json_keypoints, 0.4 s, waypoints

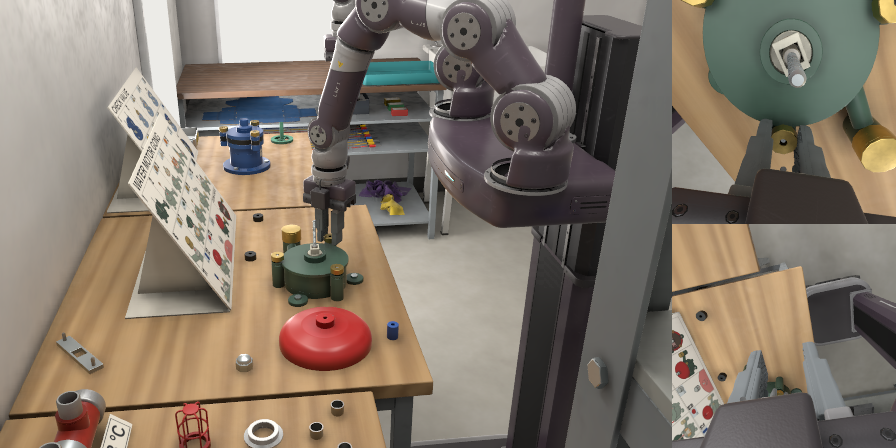R 286 -324 1163, 0 -1 -100, -100 2 0, 35. L 352 -71 931, 0 0 -100, 81 -59 0, 23. Base. Camera 472 1157 1545, -10 -90 -43, -99 11 -1
{"right": {"points": [286.7, -322.5, 1283.2, 314.1, -324.4, 1163.1, 258.8, -323.1, 1163.2]}, "left": {"points": [351.7, -70.8, 1051.3, 369.4, -83.7, 931.3, 334.6, -58.3, 931.2]}, "base": [0.0, 0.0, 0.000]}

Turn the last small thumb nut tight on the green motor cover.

{"right": {"points": [286.6, -322.4, 1283.2, 313.9, -324.4, 1163.1, 258.6, -323.1, 1163.3]}, "left": {"points": [352.1, -71.3, 1051.4, 352.0, -81.4, 931.4, 352.4, -61.3, 931.4]}}
